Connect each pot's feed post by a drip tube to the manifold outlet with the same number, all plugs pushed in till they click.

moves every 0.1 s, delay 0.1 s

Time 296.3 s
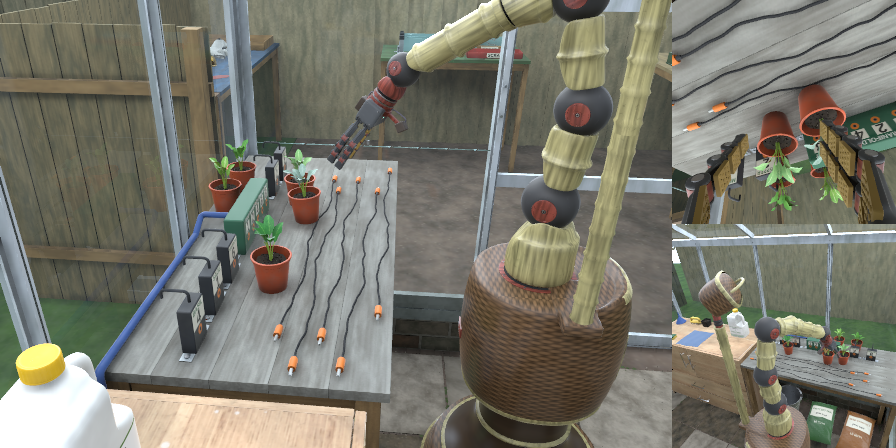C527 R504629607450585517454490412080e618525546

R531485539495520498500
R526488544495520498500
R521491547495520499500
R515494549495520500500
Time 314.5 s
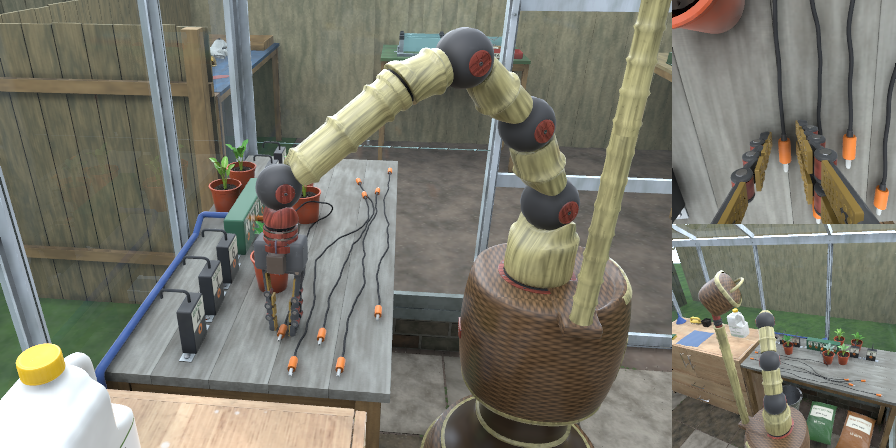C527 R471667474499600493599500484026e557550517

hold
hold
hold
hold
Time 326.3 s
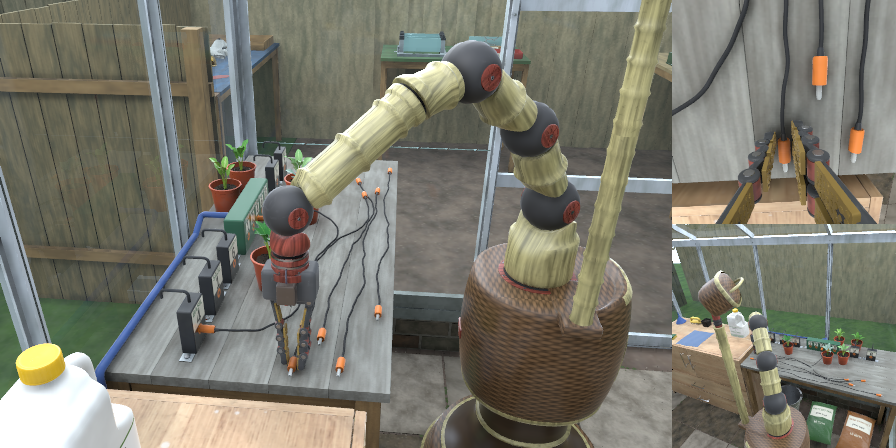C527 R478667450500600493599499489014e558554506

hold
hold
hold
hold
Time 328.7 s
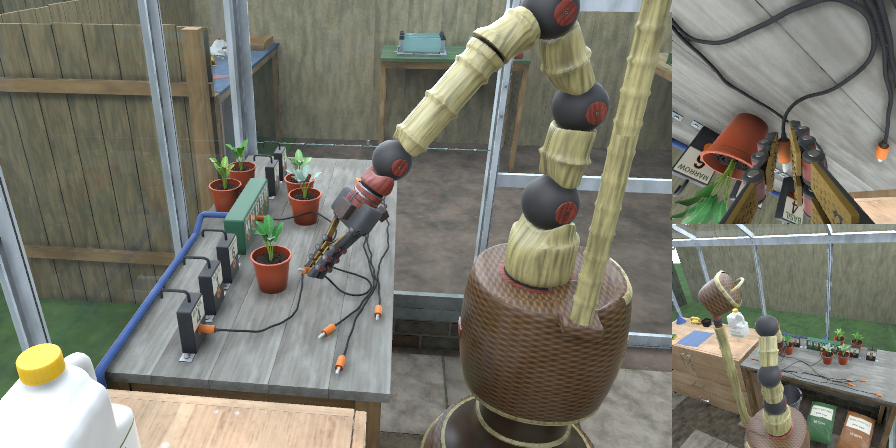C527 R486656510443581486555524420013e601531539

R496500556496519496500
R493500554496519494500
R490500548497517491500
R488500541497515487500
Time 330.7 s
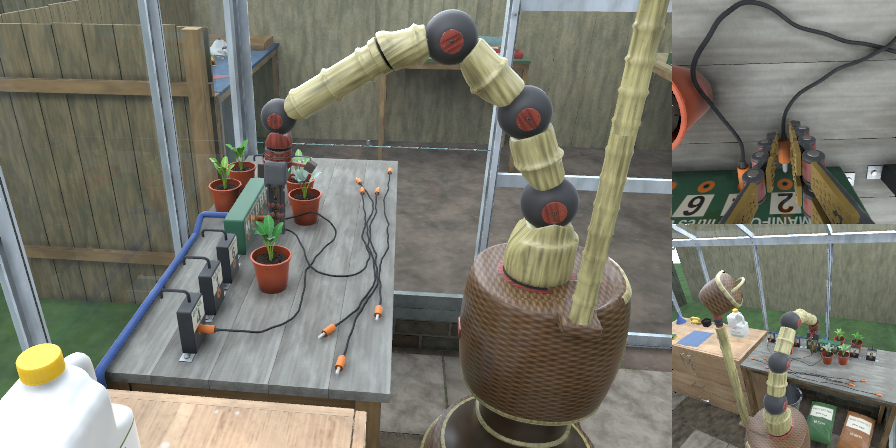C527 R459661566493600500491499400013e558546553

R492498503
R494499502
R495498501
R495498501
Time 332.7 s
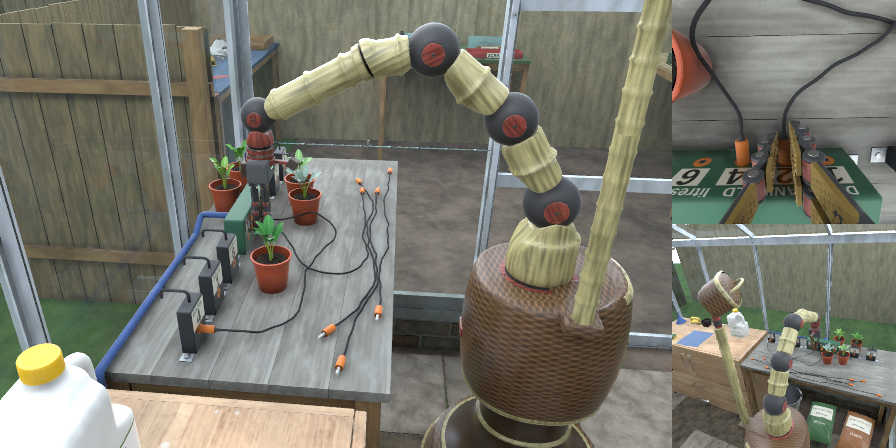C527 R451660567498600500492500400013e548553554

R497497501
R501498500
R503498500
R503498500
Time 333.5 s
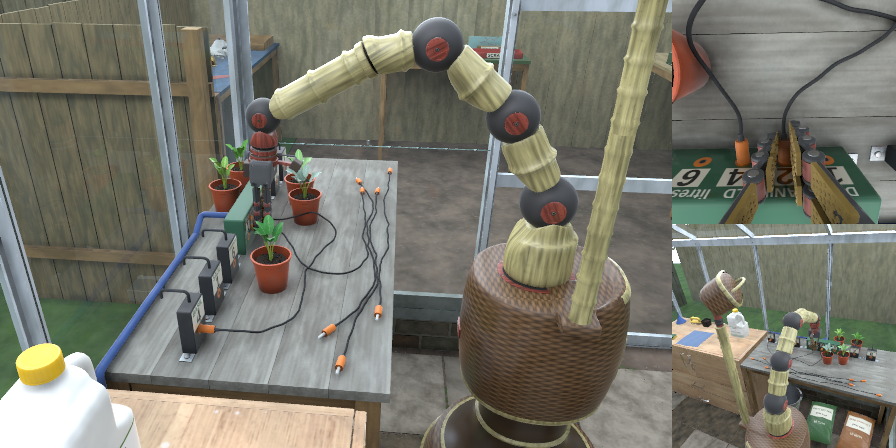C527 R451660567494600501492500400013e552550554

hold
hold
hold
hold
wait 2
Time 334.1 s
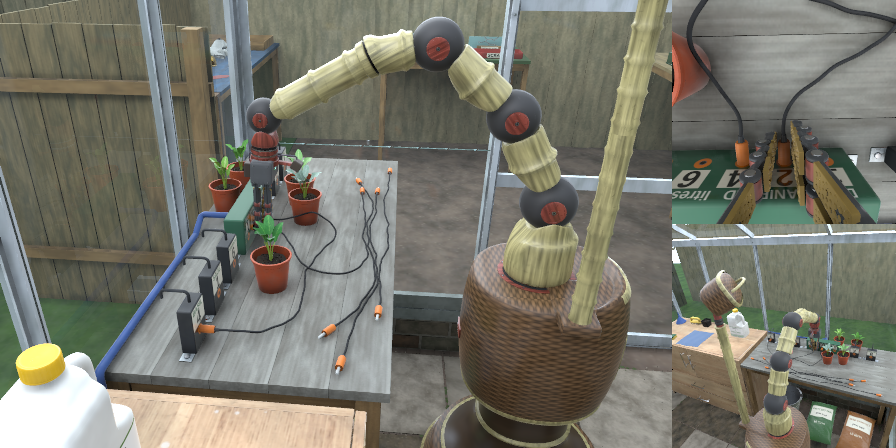C527 R452660567494600501492500400020e552550554

hold
R503493501
R507480500
R513466500500501503540
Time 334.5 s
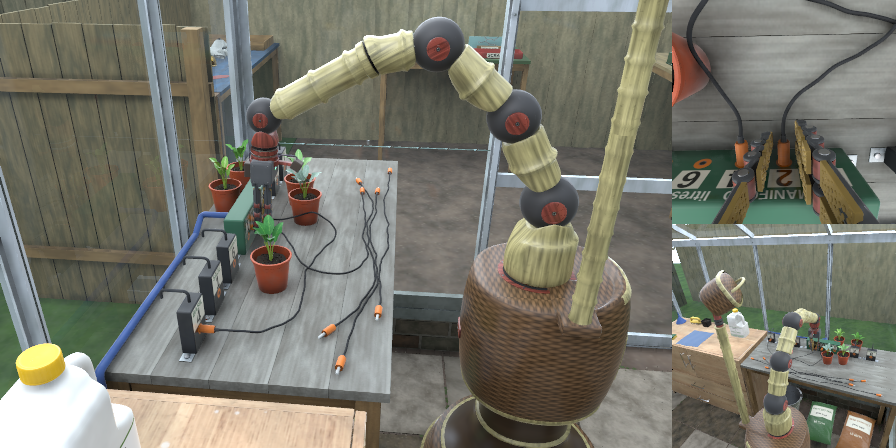C527 R452660567494600501492500400027e553549554

R520455499502502508540
R527450499503504512540
R530449498504505515540
R531451502503506515540
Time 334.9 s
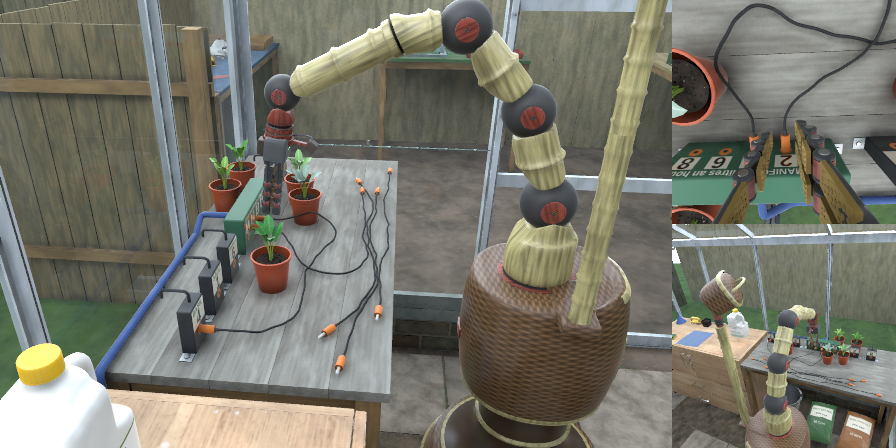C527 R461641566481598504487502401027e576535550

R530451506503506513540
R527460520503506512540
R522476536503506512540
R523497545502506512540
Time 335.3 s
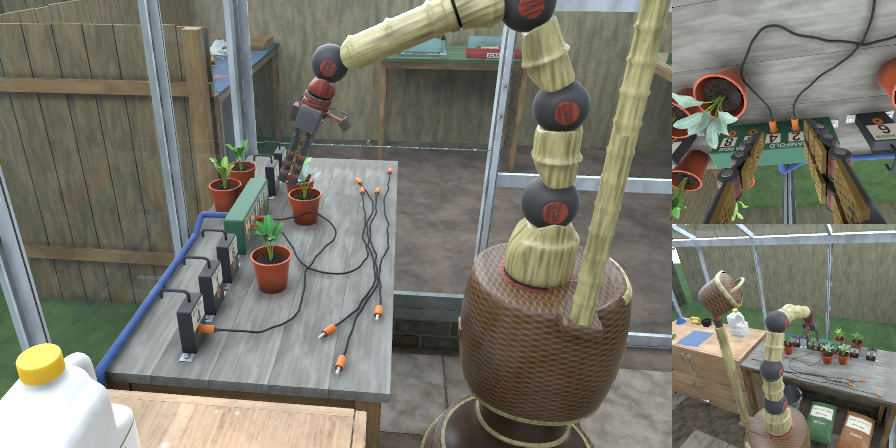C527 R472624569464593511479503402052e596528548

R528515543502506512540
R531526534502505512540e524497499
R529530526502504511533e516499499
R518529519502504508500e504501501
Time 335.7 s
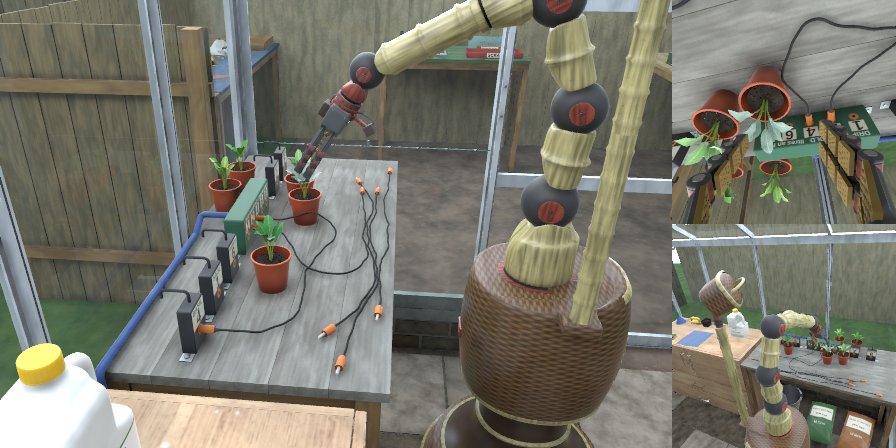C527 R482628586449584516471501404088e609527548

R505526512501502504500e490504505
R497516506501501502500e487502505
R498507503e492501503
Re497500501
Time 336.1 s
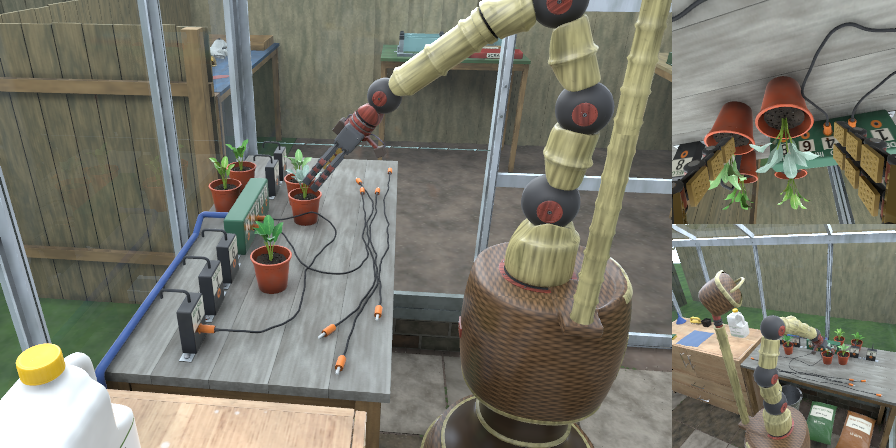C527 R486639592443580519468500405112e608527549

hold
hold
hold
R493510502500500500494
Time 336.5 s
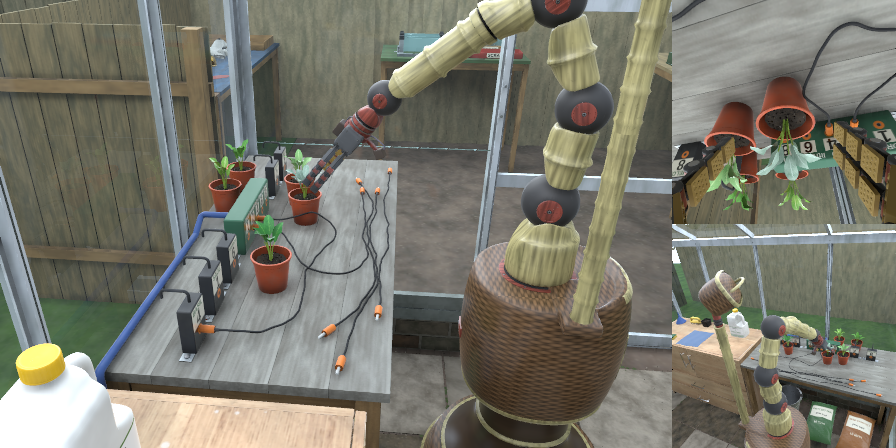C527 R486639592443579520468500405112e608527549

R486521503
R480531506
R479531507500500500500
R483526506500500500493
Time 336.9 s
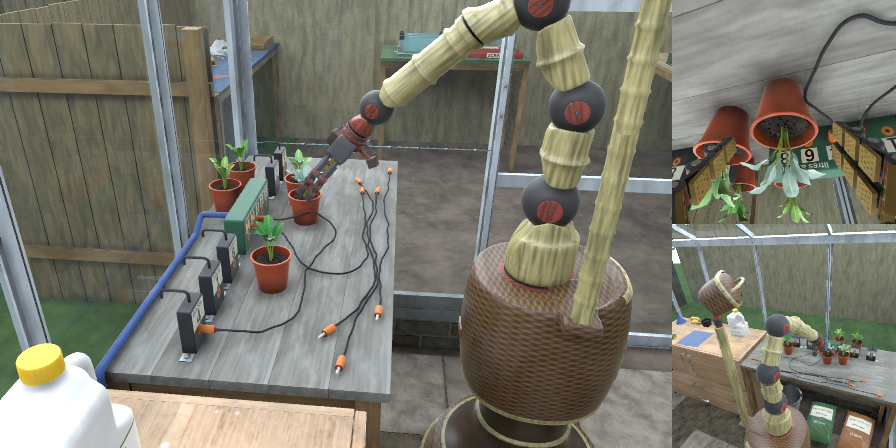C527 R480647593443580520468500405107e599530552

R488517504
R495507502
R500500501
hold
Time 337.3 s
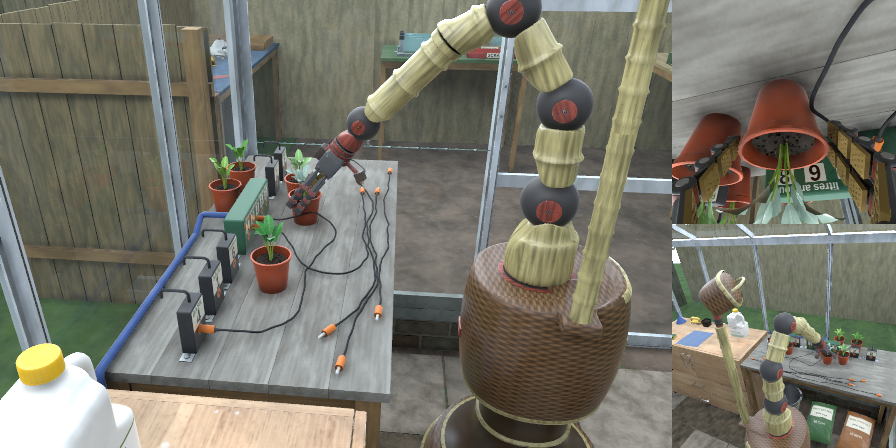C527 R474656595443580520468500405100e589533556

R501499500500500500481
hold
hold
hold
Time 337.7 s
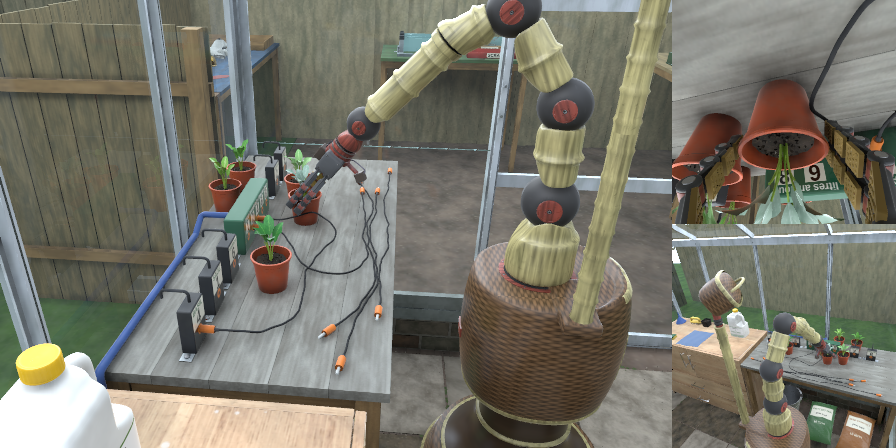C527 R474656595443580520468500405090e589533556

hold
hold
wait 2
R501497495
R501496490
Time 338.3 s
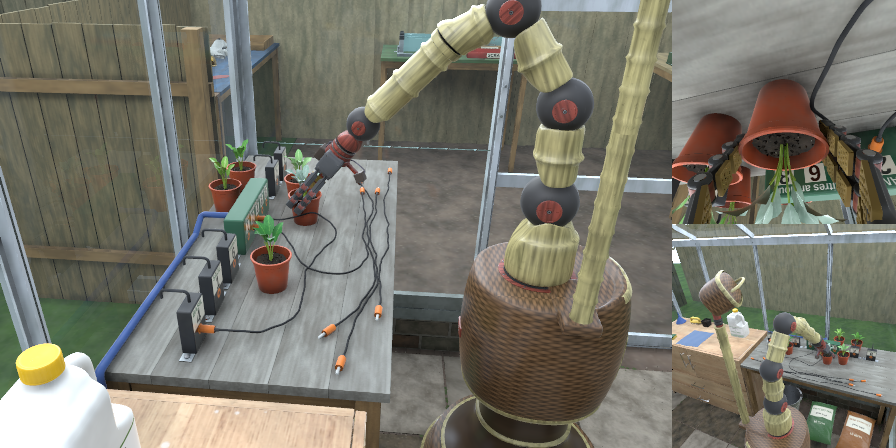C527 R474656595443580520468500405082e589533556

R501496482
R501496477
R500497473
R500498472e503503492
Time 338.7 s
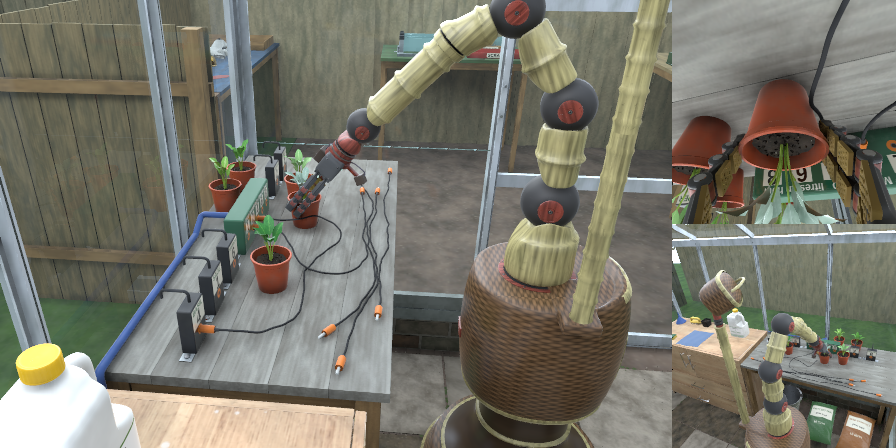C527 R474655587443580520467501405082e592534552

R500498474
R501498478499499500500
R501498483
R501499487
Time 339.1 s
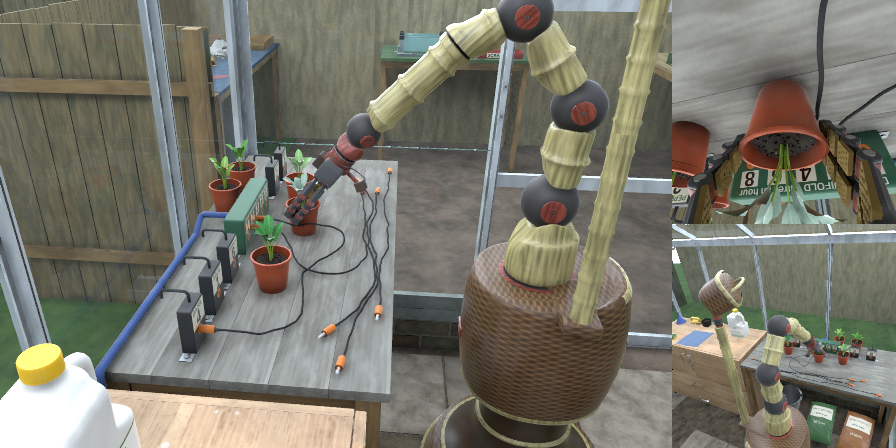C527 R474655577443580520468500405082e594534549

R501500493
R501501498
R501500500
hold
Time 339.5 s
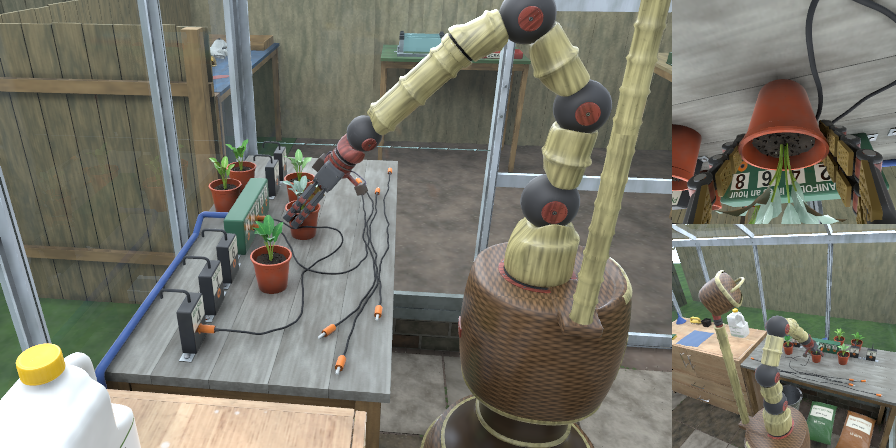C527 R474656574443580519468500405082e594535549

hold
R501499500500500500520
hold
hold
hold
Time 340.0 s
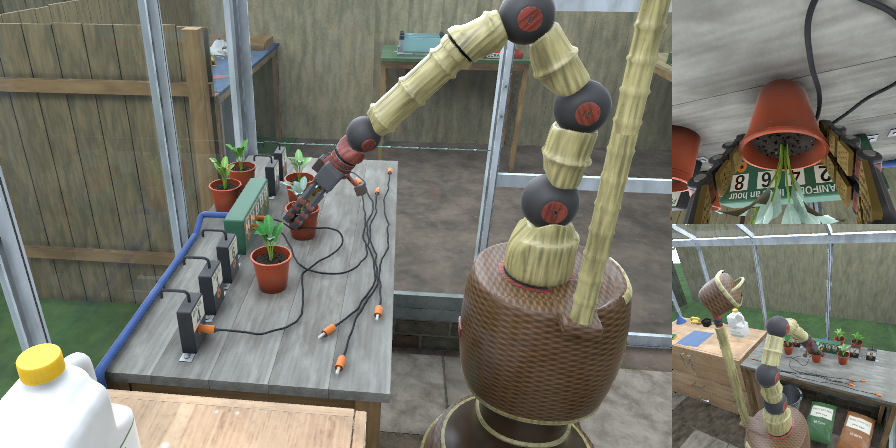C527 R474656574443580519468500405082e594535549

hold
hold
hold
hold
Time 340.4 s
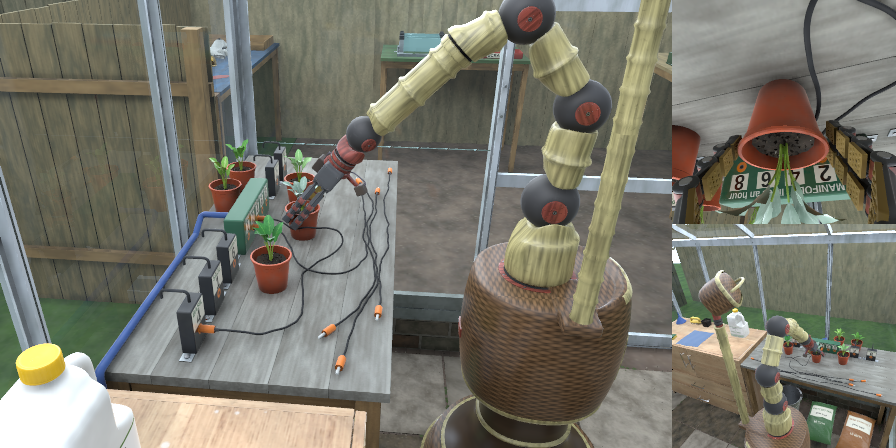C527 R474656574443580519468500405101e594535549

R503497501
R508489499
R515479496
R524467494
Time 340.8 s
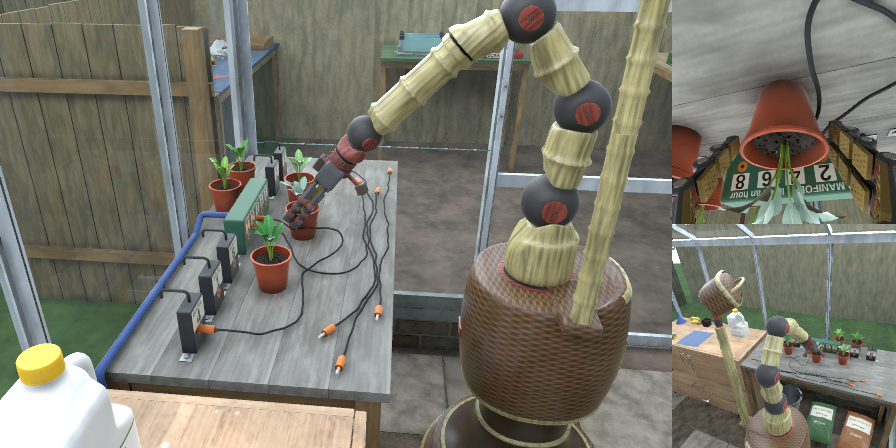C527 R475655574443580519468500405102e596534548

R531462497500501500510
R535464508
R536471522499502499500
R532481537499504499500
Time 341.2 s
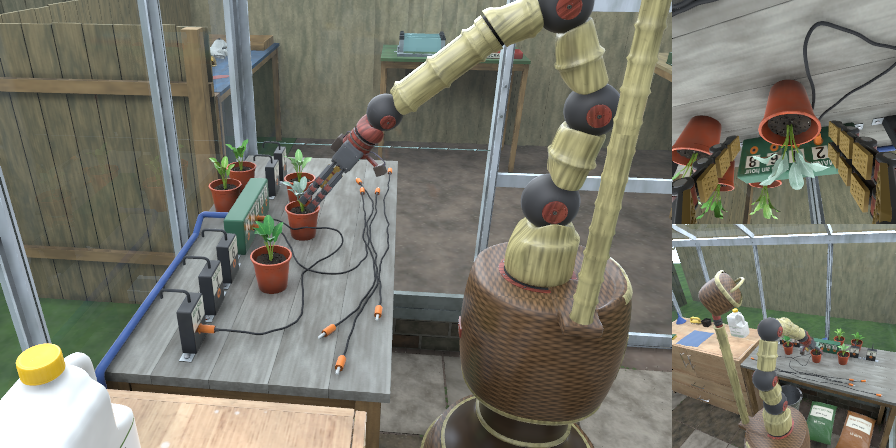C527 R489639575443580520467500405102e617528545

R525490547500505499500
R512495553500504500500
R498495555501504500500
R485496554501505500500
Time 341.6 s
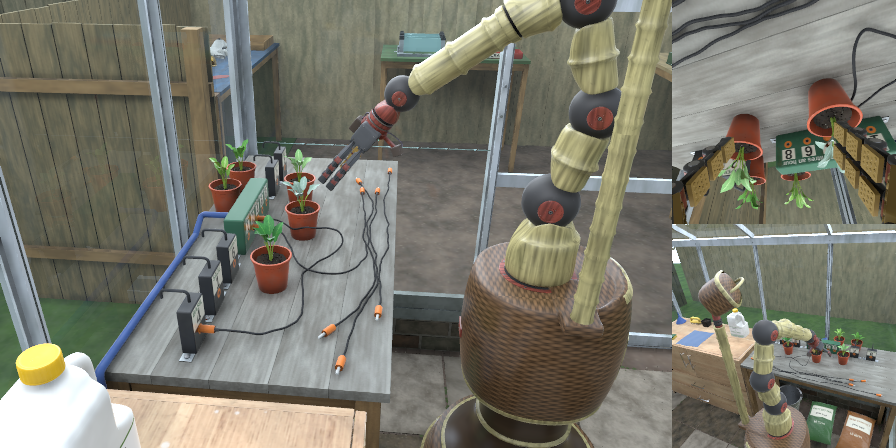C527 R497635591444580521463499407112e619527545

R477497551501505500500
R474501545501504500500
R476504537501504500500
R481508525
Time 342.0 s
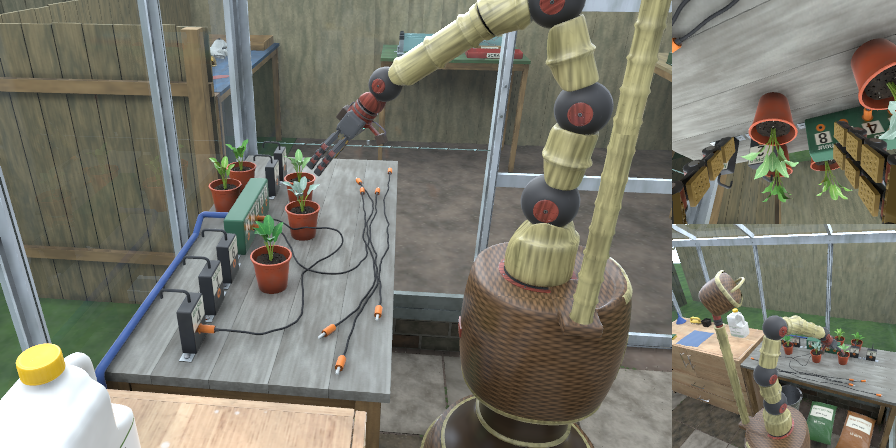C527 R488635611445580525458499409112e606528552

R487510515
R494507507
R499502502
hold
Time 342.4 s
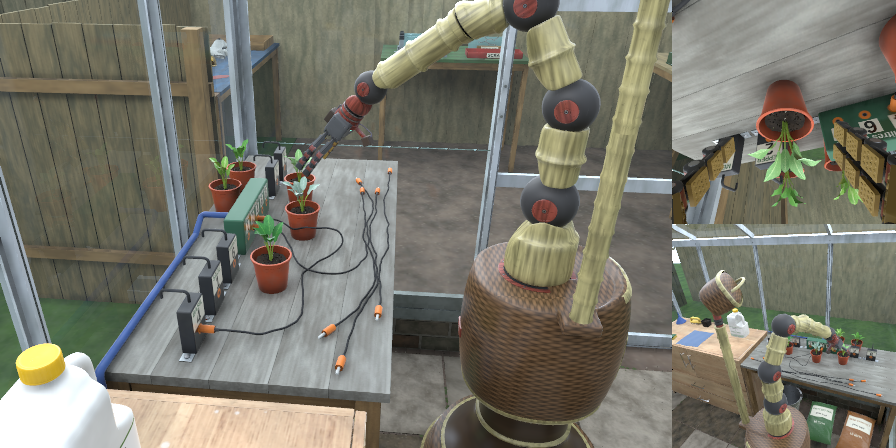C527 R481639619446580526456500410112e598530557

hold
R495506502500500501494
R489514504
R484522507
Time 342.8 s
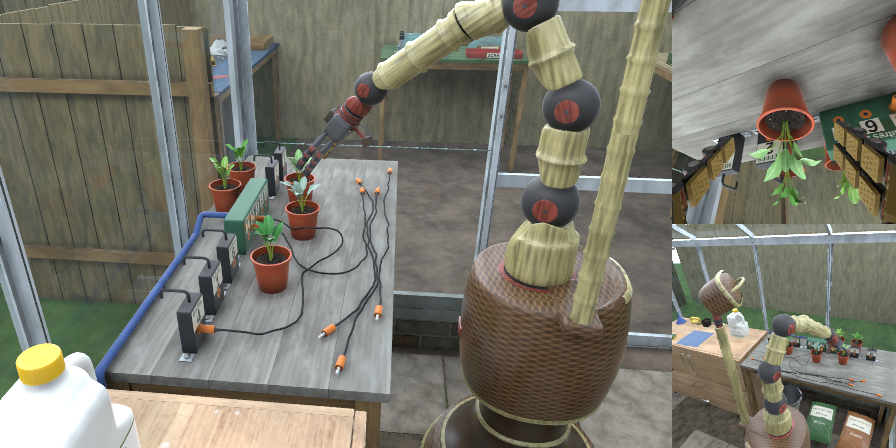C527 R481640619446580527456500410112e597531558

R482524508
R483524508
R486521507501500501492
R490515505
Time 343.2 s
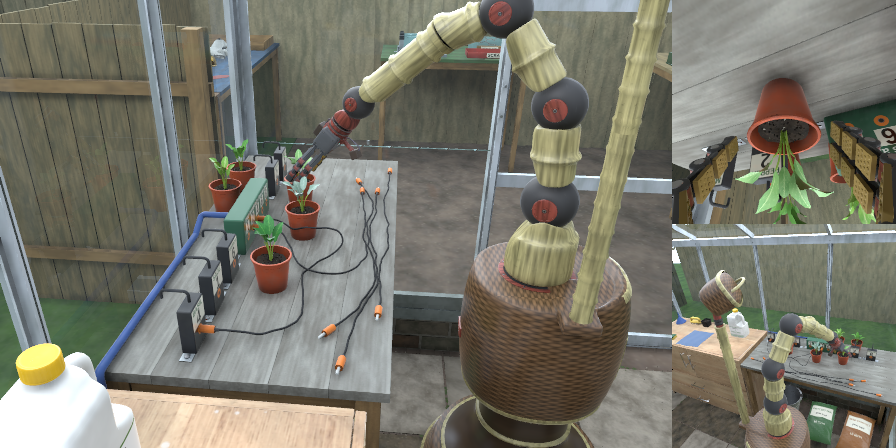C527 R472651623446580526456500410105e584536564

R493510503
R497504501
hold
hold
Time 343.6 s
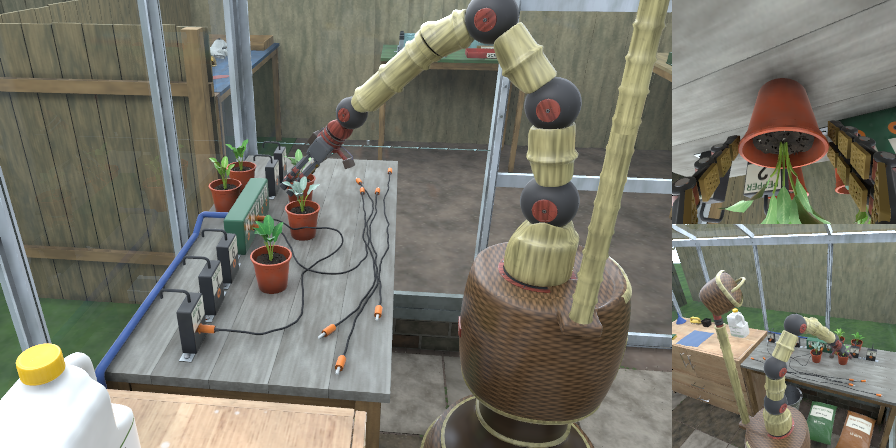C527 R469656624445579527456500410100e581538566

R501498500500500500481
R501499500
hold
hold
